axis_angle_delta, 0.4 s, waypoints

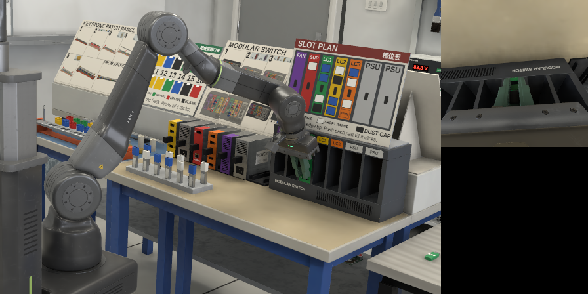R 554 -384 79, 43 -9 -90, 21 98 0, 14. Base. Camera -1107 -1046 574, 85 47 -24, 50 -86 7

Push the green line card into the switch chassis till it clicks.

position: 0.0 0.0 0.0; rotation: 0.90 0.44 0.03 0.1; gripper: 2.9
base: 0.1 0.0 0.0
